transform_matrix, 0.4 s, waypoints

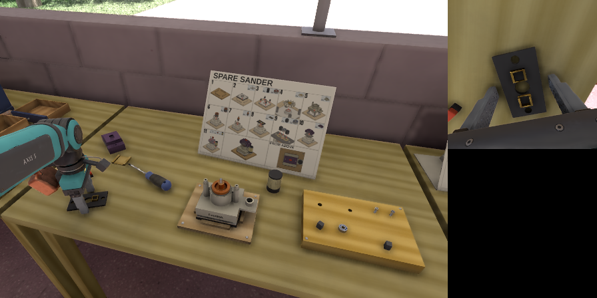R 452 259 853, 0 0 -100, -81 -59 0, 76. Camera 138 -316 1434, 73 32 -60, 41 -91 1
matrix: 0.591 -0.807 -0.002 0.452 -0.807 -0.591 0.001 0.259 -0.002 0.001 -1.000 0.853; gripper: 0.076

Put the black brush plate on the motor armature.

matrix: 0.591 -0.806 -0.002 0.453 -0.806 -0.591 0.002 0.259 -0.003 0.001 -1.000 0.853; gripper: 0.036
